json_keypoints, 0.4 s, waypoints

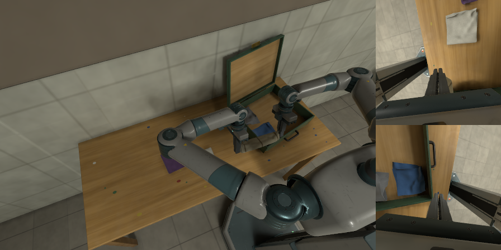R 411 -131 187, -31 0 -95, -95 0 31, 4. L 409 139 187, -31 0 -95, 95 1 -31, 4. Base. Camera 56 513 1168, 52 -16 -84, -35 -94 -4
{"right": {"points": [447.8, -130.9, 300.9, 422.1, -131.3, 183.0, 398.9, -131.3, 190.6]}, "left": {"points": [446.1, 139.6, 301.0, 420.1, 139.5, 183.2, 397.5, 139.3, 190.6]}, "base": [0.0, 0.0, 0.000]}

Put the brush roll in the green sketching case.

{"right": {"points": [447.9, -131.2, 300.9, 422.5, -131.5, 183.0, 398.8, -131.5, 190.8]}, "left": {"points": [446.2, 139.3, 301.1, 420.9, 139.2, 183.1, 396.9, 139.0, 191.0]}, "base": [1.7, -9.6, -0.001]}
